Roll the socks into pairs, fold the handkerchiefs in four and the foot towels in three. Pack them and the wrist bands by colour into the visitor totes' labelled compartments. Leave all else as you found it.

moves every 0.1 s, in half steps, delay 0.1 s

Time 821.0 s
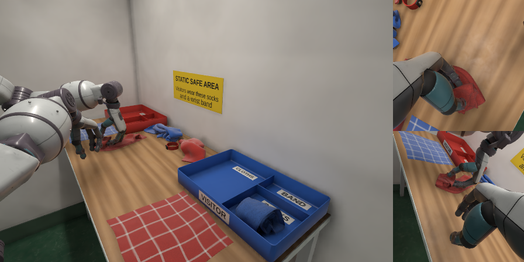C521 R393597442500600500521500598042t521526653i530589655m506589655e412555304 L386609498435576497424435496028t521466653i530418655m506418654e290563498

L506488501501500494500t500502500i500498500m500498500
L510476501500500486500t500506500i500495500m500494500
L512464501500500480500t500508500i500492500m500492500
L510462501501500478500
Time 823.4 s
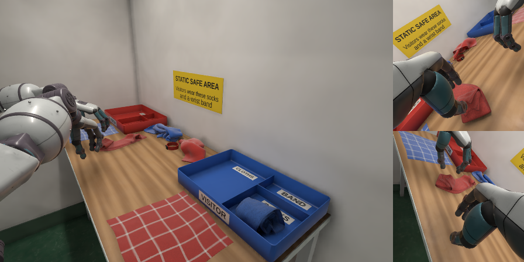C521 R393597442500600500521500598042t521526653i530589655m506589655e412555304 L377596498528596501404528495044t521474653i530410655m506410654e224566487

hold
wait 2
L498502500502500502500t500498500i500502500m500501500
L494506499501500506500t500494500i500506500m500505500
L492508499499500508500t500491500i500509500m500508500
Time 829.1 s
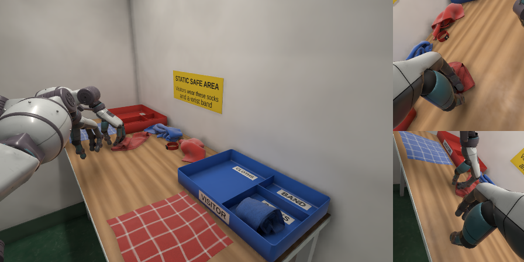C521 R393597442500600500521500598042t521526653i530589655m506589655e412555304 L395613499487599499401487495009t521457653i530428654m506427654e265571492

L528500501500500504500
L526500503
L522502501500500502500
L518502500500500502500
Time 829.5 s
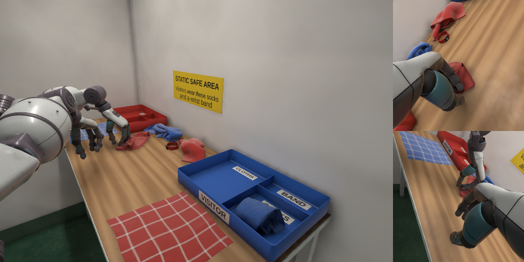C521 R393597442500600500521500598042t521526653i530589655m506589655e412555304 L401613499484599499401484495009t521457653i530427654m506427654e272571492

L512500501502500502500
Li501499501
L502500500m500500501
hold
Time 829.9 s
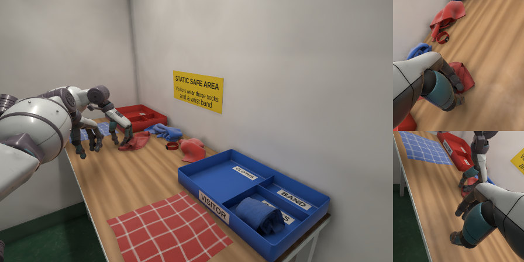C521 R393597442500600500521500598042t521526653i530589655m506589655e412555304 L403613499483599500402483494009t521457653i530427655m506428655e274571492

hold
L500488502498500498500t500502500i500498500m500497500
L498472502499500494500t500505500i499494500m500493500
L494452501499500490500t500508501i499490500m500489500
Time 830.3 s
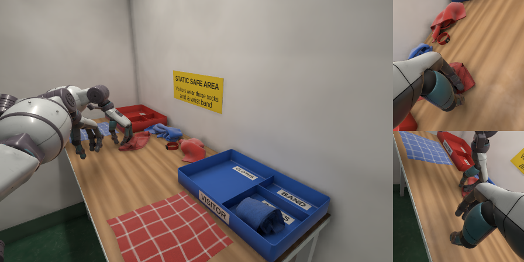C521 R393597442500600500521500598042t521526653i530589655m506589655e412555304 L403610499485599499401485494014t521459653i530425655m506425655e273570493

L490444499499502488500t500510501i499490500m500490500
L484440500499500488500t500511500i500490499m500490499
L482440500501500488500t500511500i500490500m500491500
L480440500501500490500i500493500e471496505
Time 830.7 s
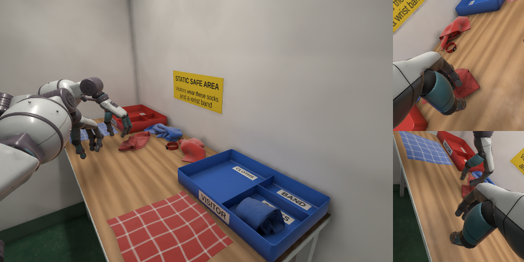C521 R393597442500600500521500598042t521526653i530589655m506589655e412555304 L400598499494600500400494495039t521471653i530412654m506411654e267569495

L478442499499500490500
L482458498499500494500m500499500
L488472501500500496500
L494486499
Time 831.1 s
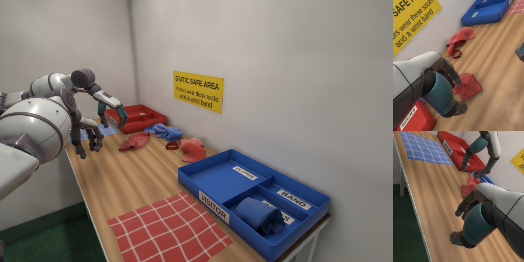C521 R393597442500600500521500598042t521526653i530589655m506589655e412555304 L397588499500600500400500495047t521475654i530408655m506408655e263568496

hold
hold
hold
L506506501498500498500t501497500i500502500m500502500
L512514499498500496500t501493500i500506500m500506500
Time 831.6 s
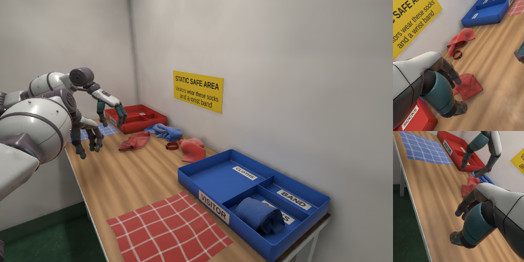C521 R393597442500600500521500598042t521526653i530589655m506589655e412555304 L396588499500600500400500495047t521475654i530408655m506408655e263568496

L518524498501500494500t500490500i500509500m500509500
L522528499501498492500t500489500i500510500m500510500
L524532499501498492500t500489500i500510500m500511500
L526530499501498490500t500496500i500506500m500506500
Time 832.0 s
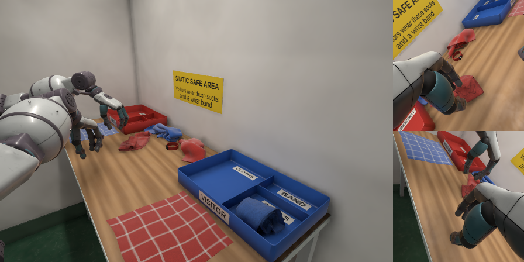C521 R393597442500600500521500598042t521526653i530589655m506589655e412555304 L401593499504600499400504494025t521464654i530419655m506419655e263571492

L526532499501498490500t500496500i500506500m500506500
L526532499501500490500t500497499i500503499m500502499
L524534499501500492500t501489497i500507498m500504498
L522534499501498492500t500499500i500501500m500501500
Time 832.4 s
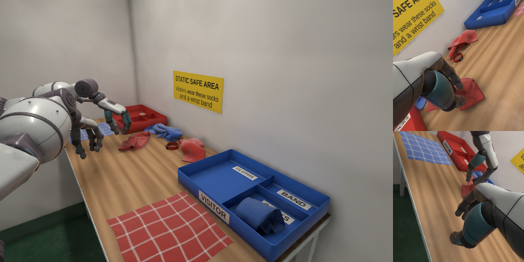C521 R393597442500600500521500598042t521526653i530589655m506589655e412555304 L407599499511599500401511494012t522458653i529426654m506426654e265574489

L514538498501498494500t500496499i500503500m500502500
L508538499t501492497i500506498m500504499
L502536500t500502500i500499500m500499500
L502532500t499505502m500498501
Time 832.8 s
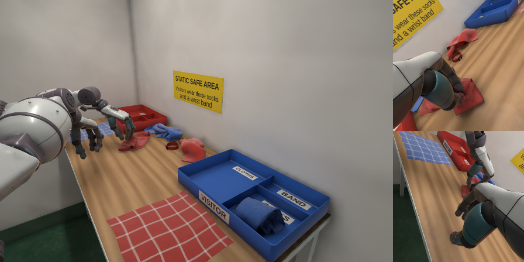C521 R393597442500600500521500598042t521526653i530589655m506589655e412555304 L410607498513599500401513493000t522450651i529432653m506429653e265576486

L500526500
L500518500
L500510500t500501500
hold
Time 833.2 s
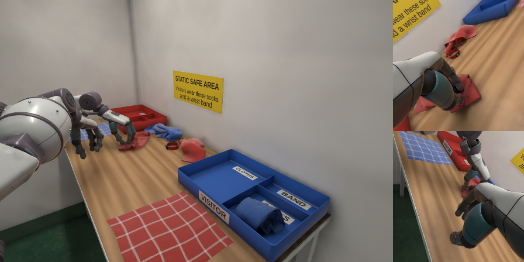C521 R393597442500600500521500598042t521526653i530589655m506589655e412555304 L410612498514599500401514493010t521457653i530427654m506427655e265576485

hold
hold
Li500500501
hold
Li501500501
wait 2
L500502500
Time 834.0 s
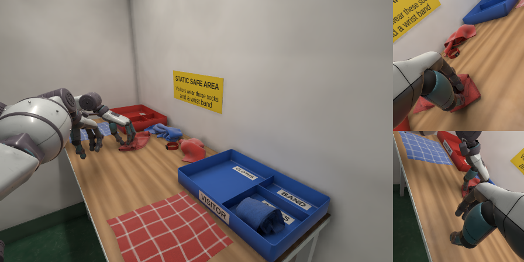C521 R393597442500600500521500598042t521526653i530589655m506589655e412555304 L410612498514599501401514493010t521457653i530427655m506427655e264576484

Li500499499
hold
hold
L500502500i499500500
Lm500500499
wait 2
L504502498t500503500i500497500m500497500
L506502499500500502500t500507500i500492500m500492500
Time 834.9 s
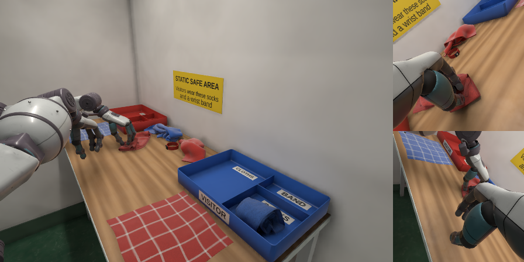C521 R393597442500600500521500598042t521526653i530589655m506589655e412555304 L410612498514599500401514493010t521457653i529427654m506427654e265577484

L508502501t500510500i500487500m500488501
L508500501500500502500t500513500i500484500m500484501
L506500501500500502500t500515500i500483500m501483500
L506500501502500502500t501518500i500483500m501482500
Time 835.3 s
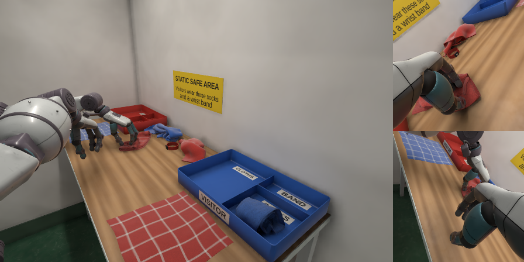C521 R393597442500600500521500598042t521526653i530589655m506589655e412555304 L411612498512599500401512493036t521468653i529412654m506412654e267576484

L506502501502500502500t501519499i500487499m501483499
L508500501500500504500t501519499i500494500m500485499
L508500501t500510499i500500501m499496500
L508500499500500502500t499498501i500502501m499505501
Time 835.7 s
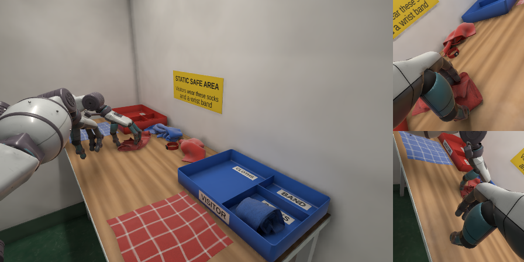C521 R393597442500600500521500598042t521526653i530589655m506589655e412555304 L412612499510599501401510493077t522491652i530397654m507391653e269576485

L506502499500500502500t499493501i500502500m499508501
L506498501500500502500
L506498501500500502500
L508500501500500502500t500498500
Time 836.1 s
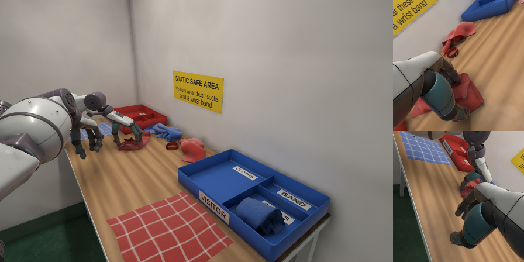C521 R393597442500600500521500598042t521526653i530589655m506589655e412555304 L414612498509600500401509493067t521486653i529399654m506399654e271576485

L508502501500500502500
L506502499500500502500
L506500499500500502500
L506500501500500502500
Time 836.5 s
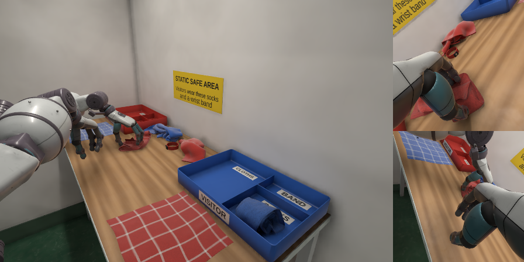C521 R393597442500600500521500598042t521526653i530589655m506589655e412555304 L415613498507600500401507493065t521485653i529399654m505399654e273576485

L506500501502500504500
L506500501
hold
hold
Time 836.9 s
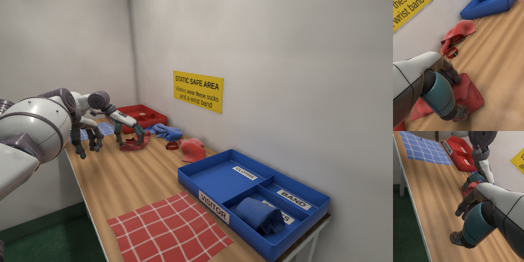C521 R393597442500600500521500598042t521526653i530589655m506589655e412555304 L416612499506600501400506493065t521485653i529399654m505399654e276575485

L500502500
hold
Lt500502500i500498500m500498500
L502500500t500505500i500495500m500495500
L506500501500500502500t500509500i500492500m500492500
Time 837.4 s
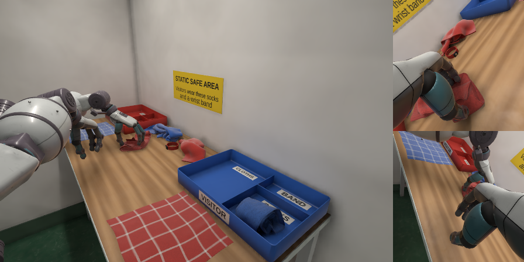C521 R393597442500600500521500598042t521526653i530589655m506589655e412555304 L416613499505600501400505493069t521487653i529397654m505397654e276575485

L508500501t500511500i500490500m500490500
L508500499500500502500t500511500i500489500m500489500
L508502499500500502500t500511500i500489500m500489500
L508500501500500502500t500511500i500489500m500489500
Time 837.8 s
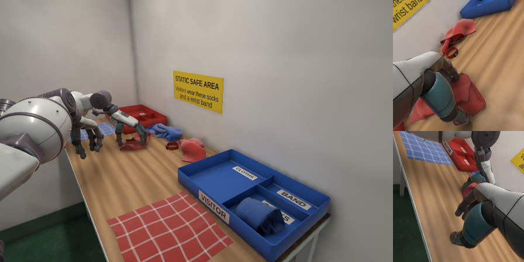C521 R393597442500600500521500598042t521526653i530589655m506589655e412555304 L418613499504600501400504493097t521500653i530383654m505384654e278575485

L508500503500500502500t500510500i500491500m500490500
L508500501500500502500
L508502501500500502500
L506500501500500502500
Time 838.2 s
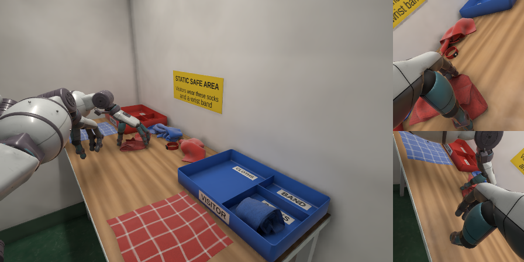C521 R393597442500600500521500598042t521526653i530589655m506589655e412555304 L420613499502600500400502493116t521510653i530374654m505374654e281574486

L506500501500500502500
L506500501500500502500
L508500501500500504500
L508500501
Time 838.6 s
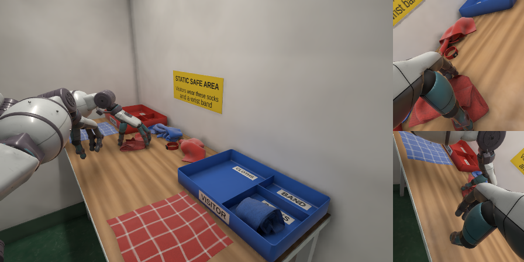C521 R393597442500600500521500598042t521526653i530589655m506589655e412555304 L421613499500600500400500493116t521510653i530374654m505374654e283574486

L508500501
L506502501500500502500
L508500501
L508500499500500502500
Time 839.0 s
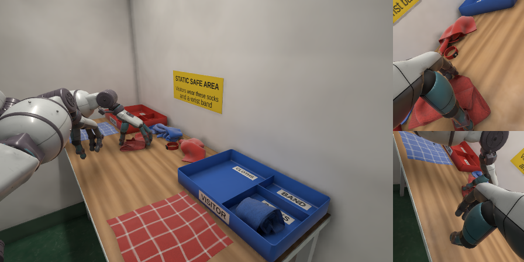C521 R393597442500600500521500598042t521526653i530589655m506589655e412555304 L422613499499600500400499493116t521510653i530374654m505374654e285573486

hold
L502500500
hold
hold
L500496500t500498500i500502500m500502500
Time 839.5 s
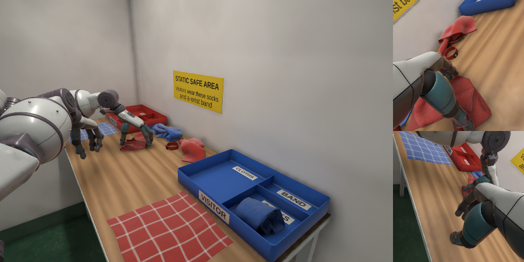C521 R393597442500600500521500598042t521526653i530589655m506589655e412555304 L423613499498600500400498493116t521510653i530374654m505374654e286573486

L500494500t500494500i500506500m500506500
L500492500t500491500i500509500m500509500
L500490500t500490500i500510500m500510500
L500488500t500490500i500510500m500510500
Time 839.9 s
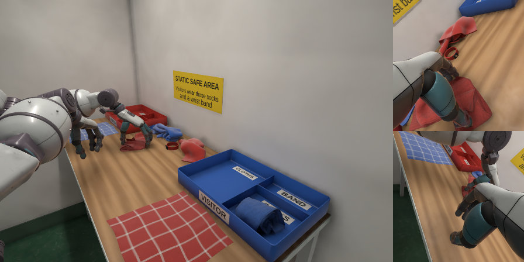C521 R393597442500600500521500598042t521526653i530589655m506589655e412555304 L423612499498600500400498493097t521501653i530384655m505383654e286573486

L500486500t500490500i500510500m500511500
L498488500500500498500t500489500i500510500m500511500
L496490500t500489500i500510500m500511500
L494492499t500489500i500511500m500511500
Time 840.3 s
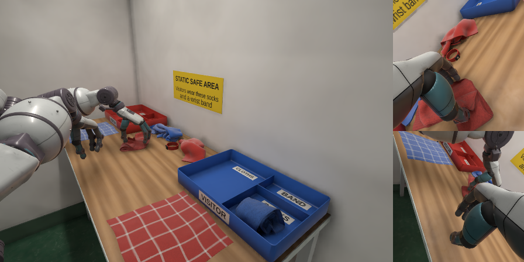C521 R393597442500600500521500598042t521526653i530589655m506589655e412555304 L422609499499600500400499493070t521488653i529397655m505397654e285573487

L494492501500500498500t500490500i500511500m500511500
L492494501t500491500i500511500m500511500
L490498499500500498500t500491500i500511500m500510500
L492496499t500491500i500511500m500510500
